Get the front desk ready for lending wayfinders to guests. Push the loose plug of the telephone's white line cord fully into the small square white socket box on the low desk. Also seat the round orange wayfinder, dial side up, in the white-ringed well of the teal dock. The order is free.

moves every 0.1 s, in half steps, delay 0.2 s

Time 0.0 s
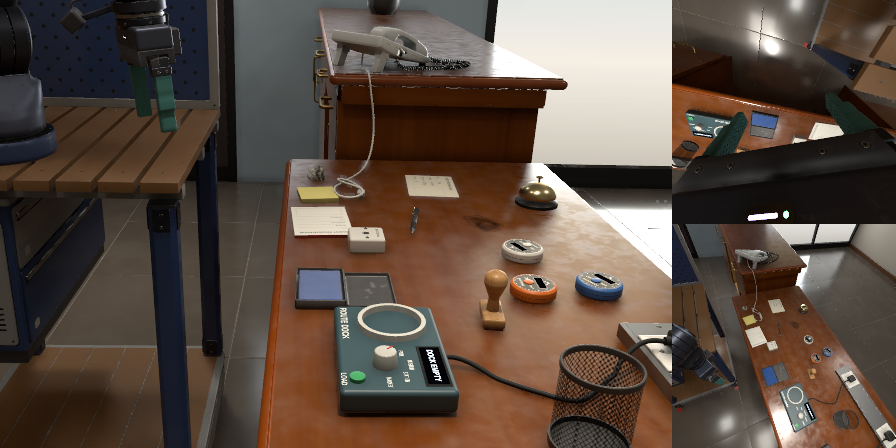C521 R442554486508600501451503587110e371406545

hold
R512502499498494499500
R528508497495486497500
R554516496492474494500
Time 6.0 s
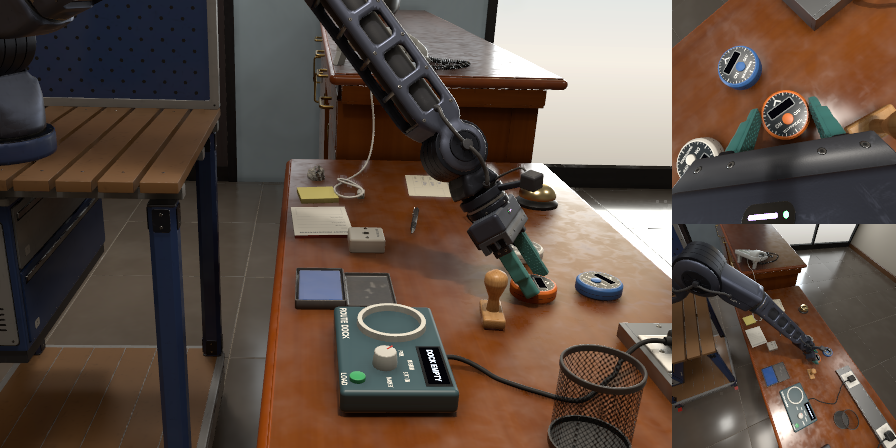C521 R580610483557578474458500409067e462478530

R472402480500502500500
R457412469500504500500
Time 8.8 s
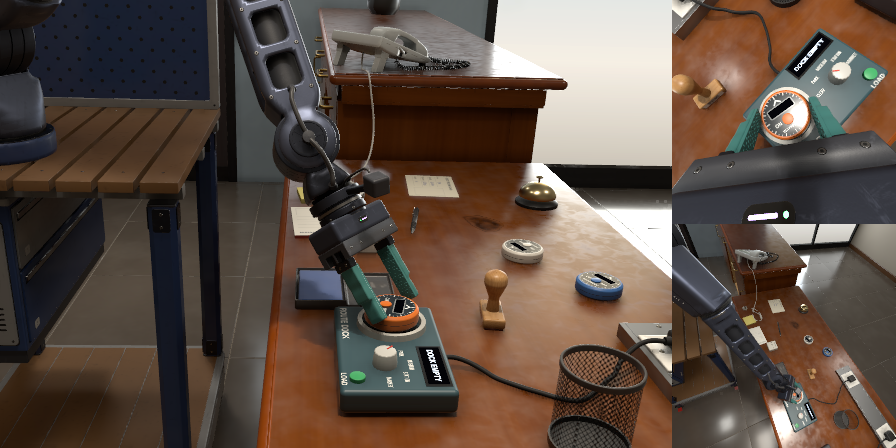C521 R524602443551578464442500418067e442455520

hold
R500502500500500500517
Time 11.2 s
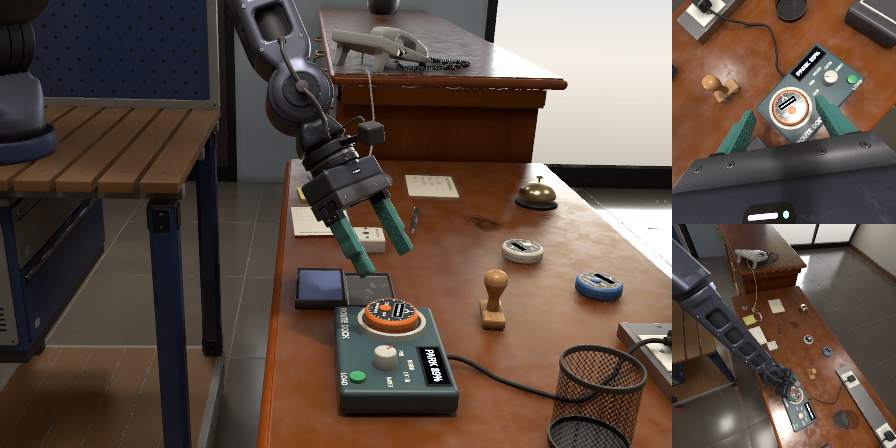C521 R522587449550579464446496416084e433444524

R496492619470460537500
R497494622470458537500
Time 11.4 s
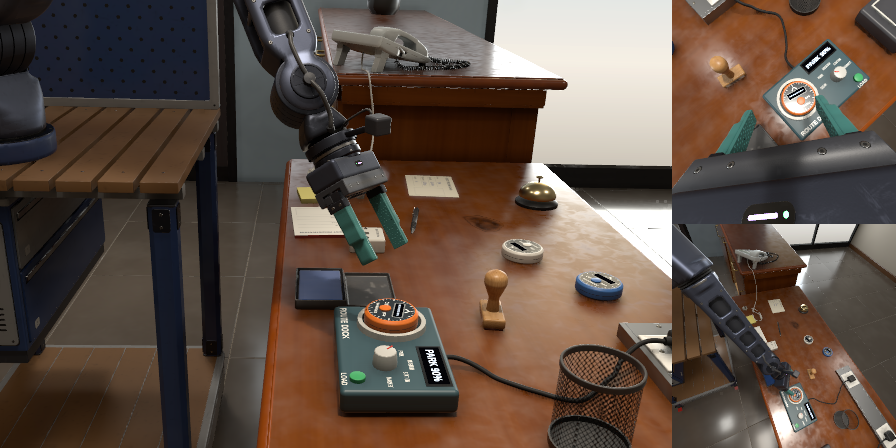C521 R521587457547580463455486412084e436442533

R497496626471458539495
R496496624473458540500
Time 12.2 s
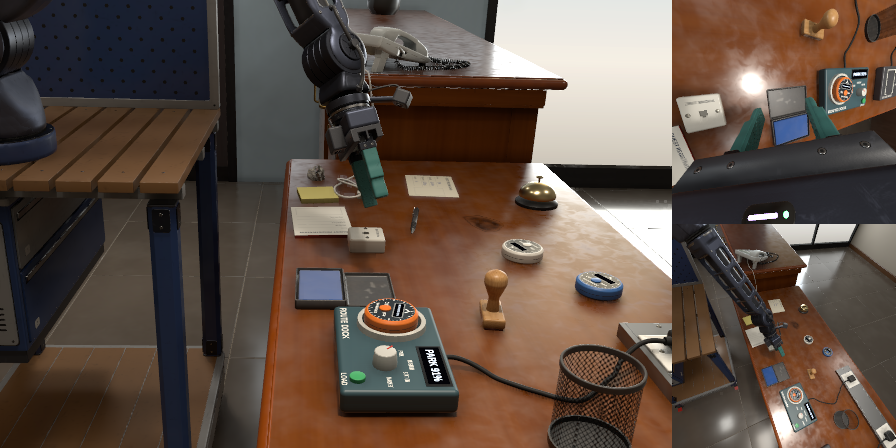C521 R520585503529584454521448417057e436436566

R498502624483456543496
R498502624484456543500
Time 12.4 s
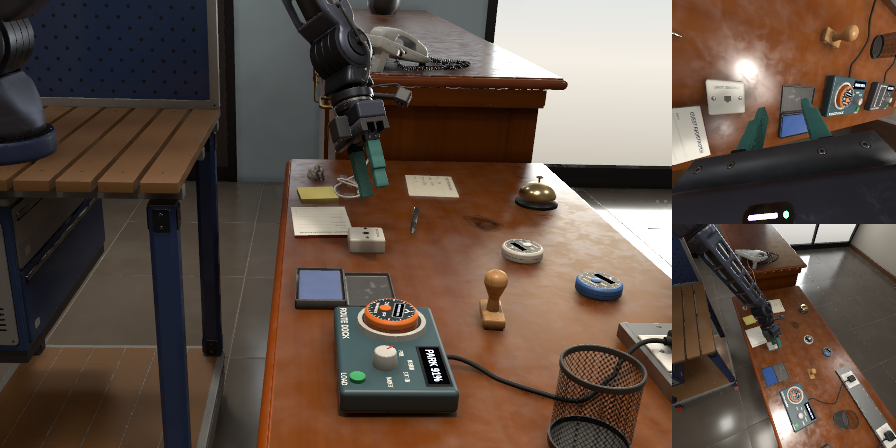C521 R520585514524585452539447425046e435435567

R497502626486458544500
R496504624488458545500
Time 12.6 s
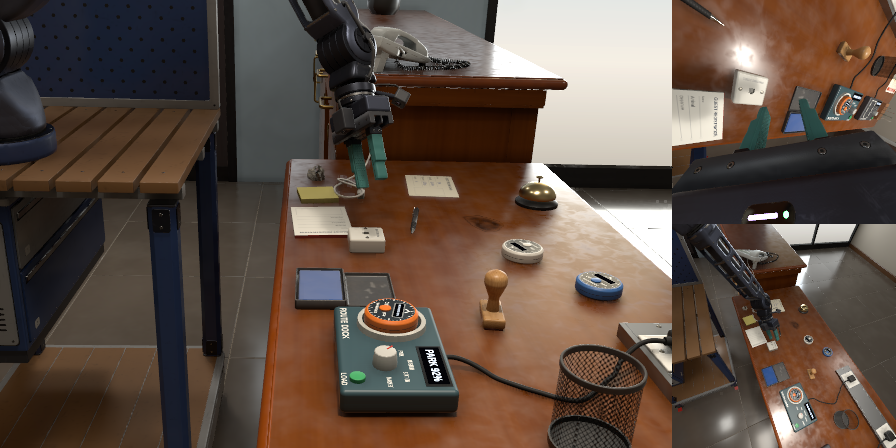C521 R519585525519585451557450435042e435435569

R496506624491458544500
R496508624491458544500
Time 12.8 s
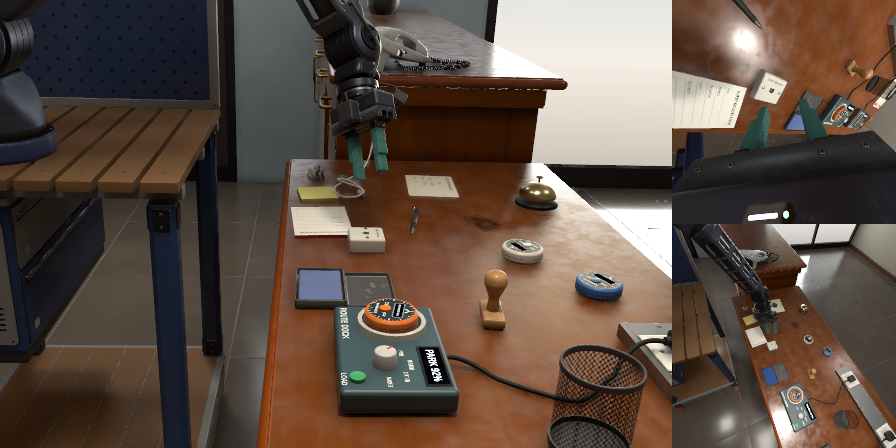C521 R519585537514585449572456446042e436435571

R496508624492458545500
R497512622492458545500
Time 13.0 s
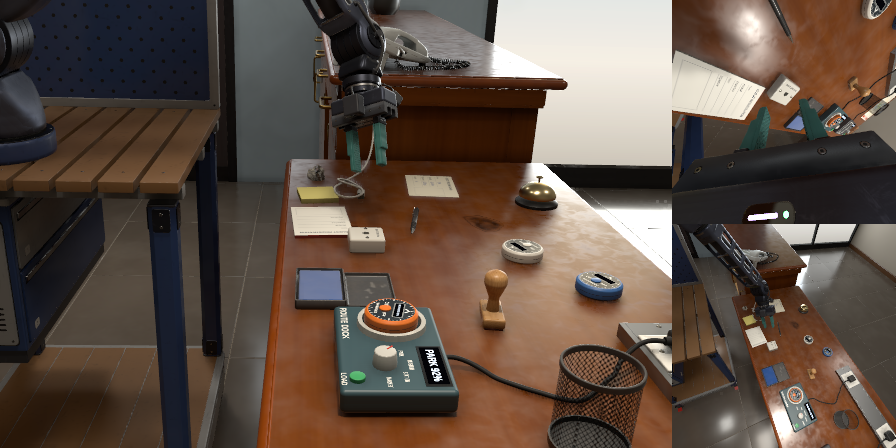C521 R519586549509585447584465459042e437437573

R497520616494464541500e534538540
R498540609495472531500
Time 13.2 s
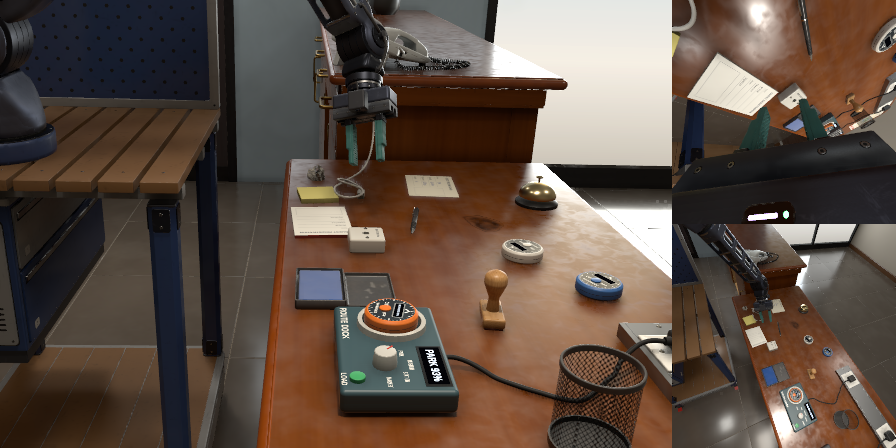C521 R518586561504584446593477472042e440439576

R499562603497480521500
R498578585497488512500
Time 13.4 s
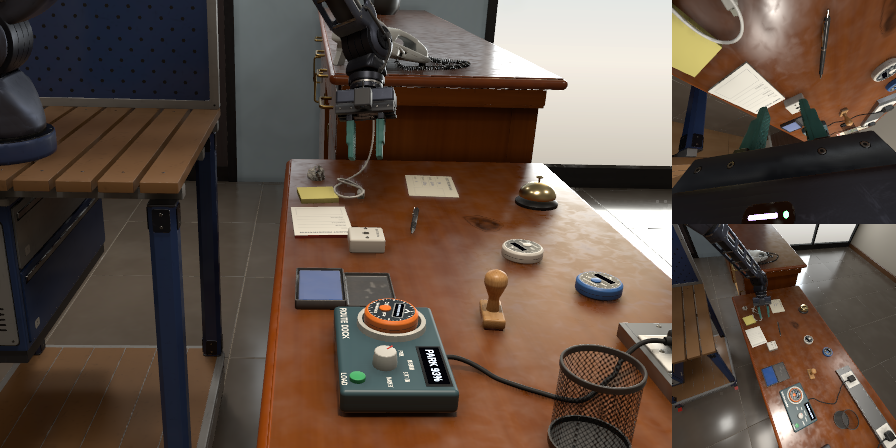C521 R518588571499583444598490484042e443442579

R499578568
R500564548
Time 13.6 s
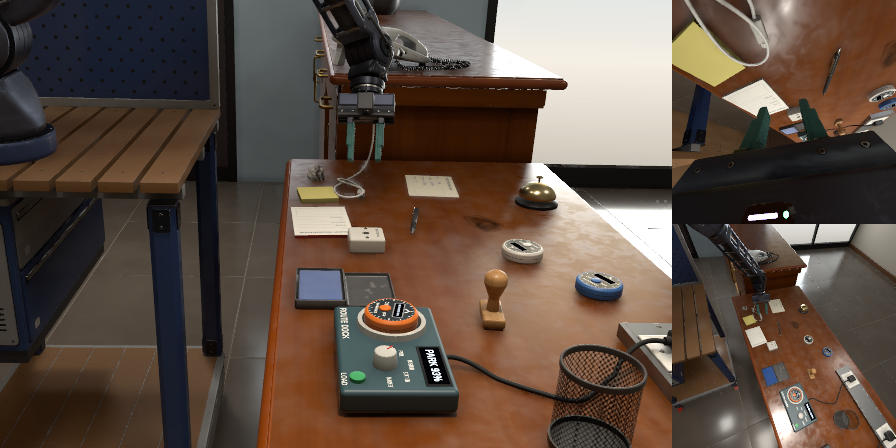C521 R518593581497582443600498491042e447448584

R501544531
R501524518
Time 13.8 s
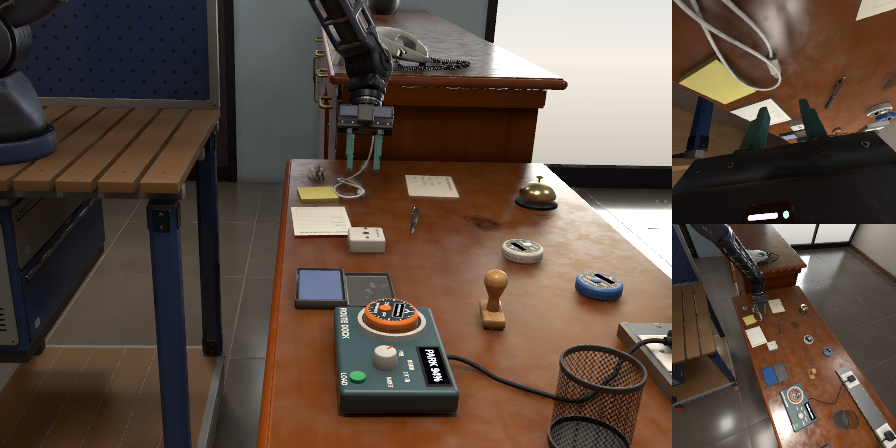C521 R518601588496582442600500494042e451454588

hold
hold
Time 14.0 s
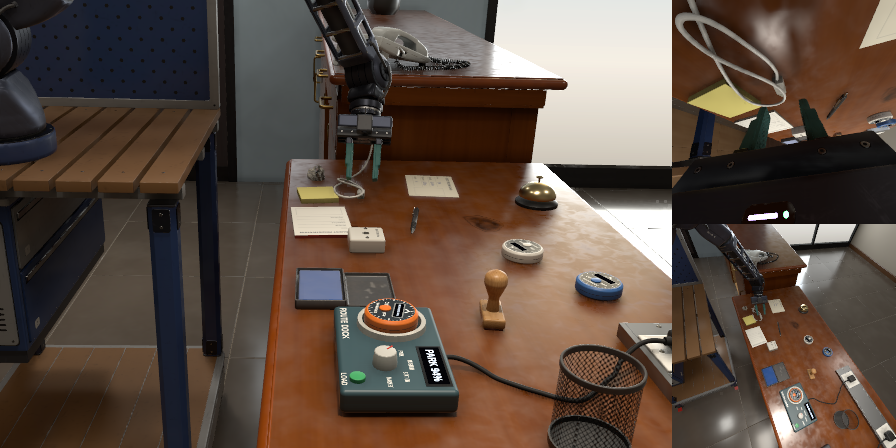C521 R518605592496581442600500494042e454457591

hold
R498512499503498499500
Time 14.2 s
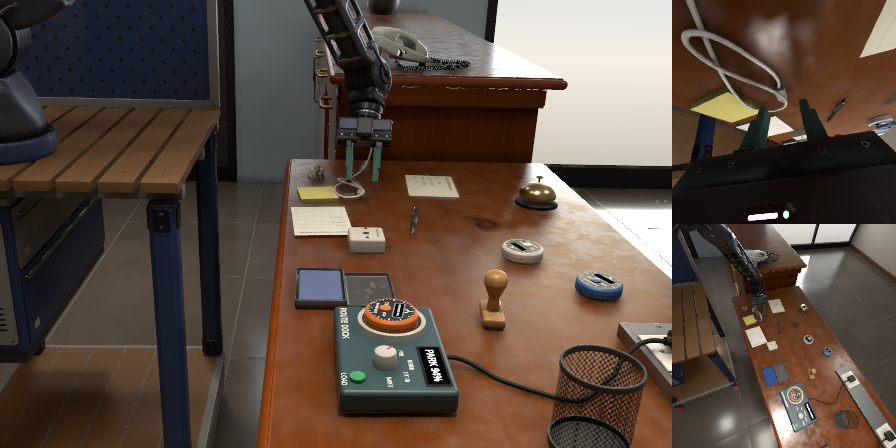C521 R518607593496581442600500494042e454458591

R498526499503494499500
R498532499
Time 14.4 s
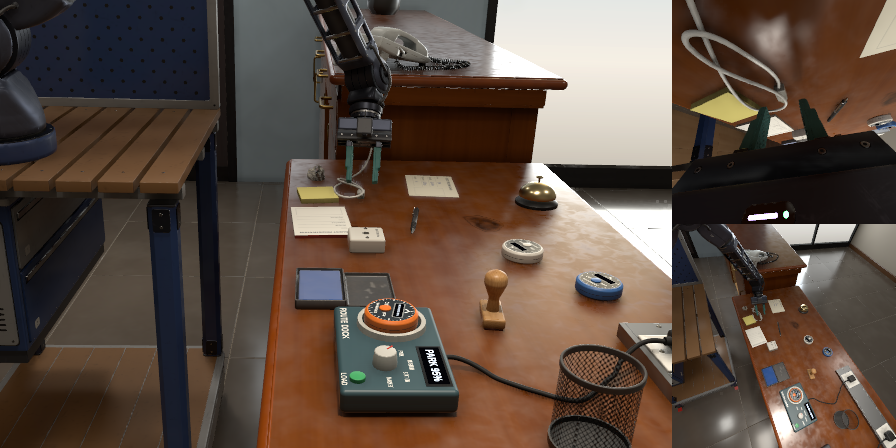C521 R518607593496582442600500494042e454458591

R500528500
R500520500
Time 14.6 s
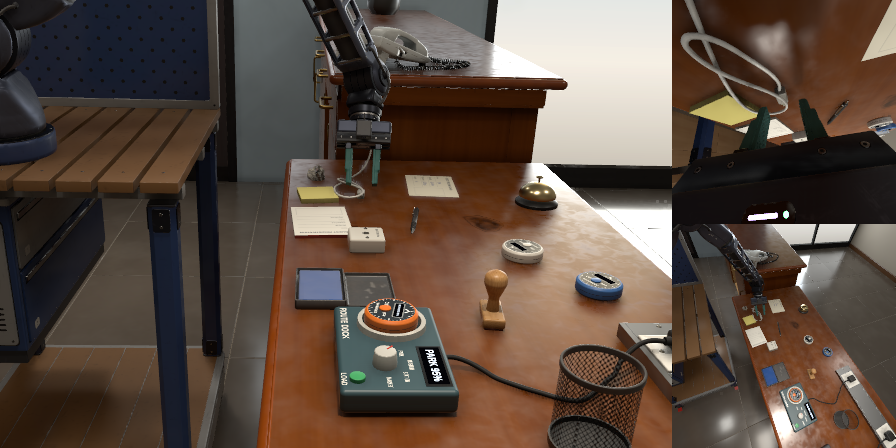C521 R518609593498582443600500495042e455459591

R500516500
hold
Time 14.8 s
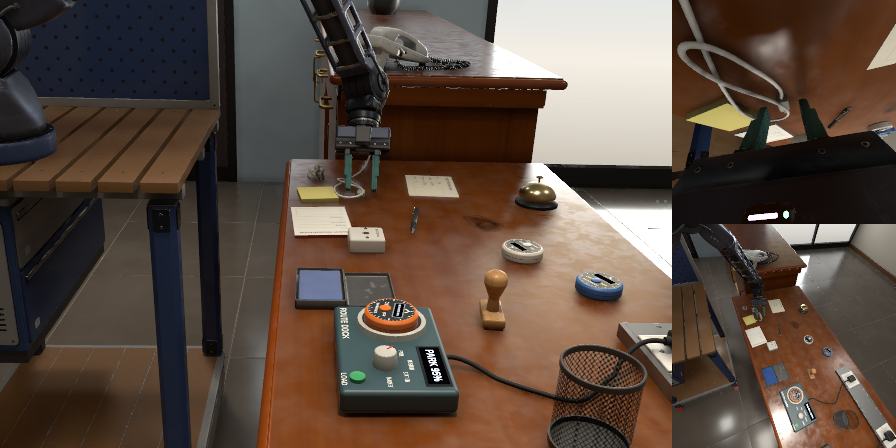C521 R518612593498582443600500496042e456460592

R500504500
hold
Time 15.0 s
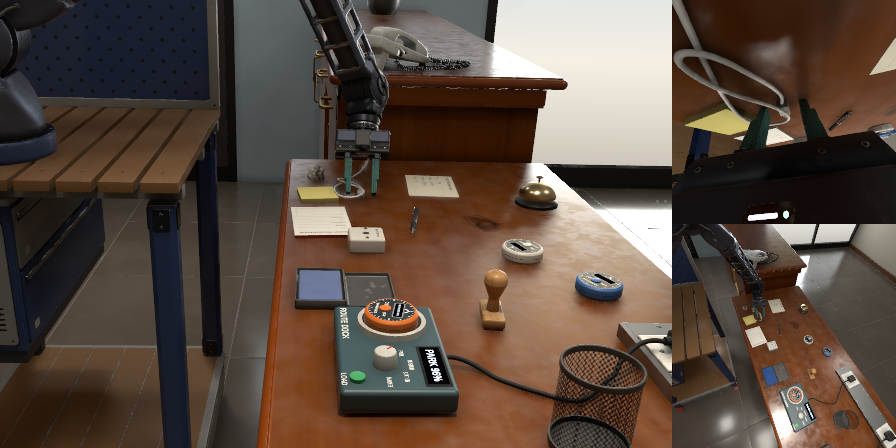C521 R518613593498582443600500496042e457462592

R500504500500500500460
R500504500500500500460
R500504500502500501460
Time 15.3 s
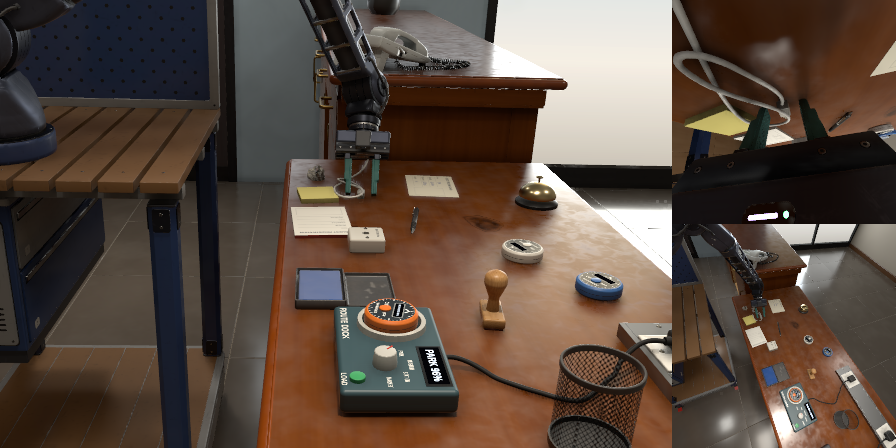C521 R518613593498582443600500496042e457462592

R500504500502500501468
hold
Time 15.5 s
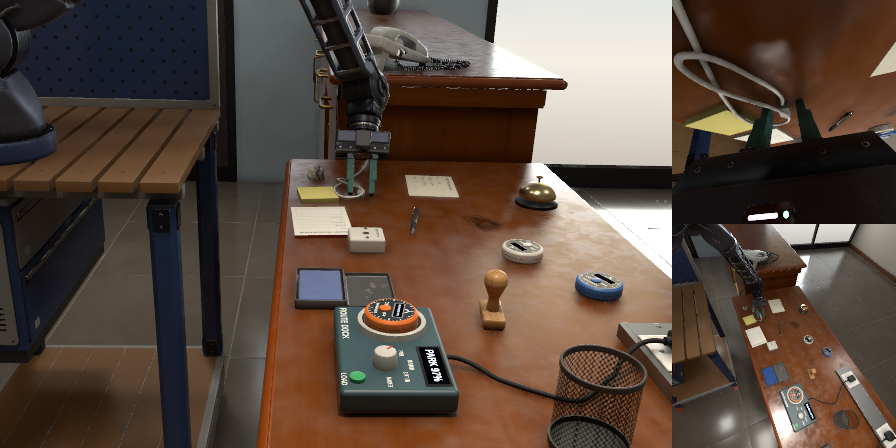C521 R518613593498582443600500496021e457462592

hold
hold
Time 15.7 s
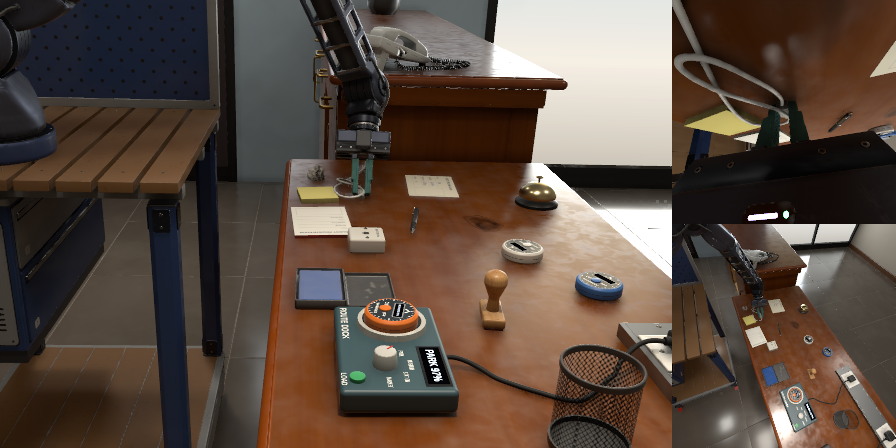C521 R518613593498582443600500496014e457462592

hold
R498476495504504495500
R497450488509508489500
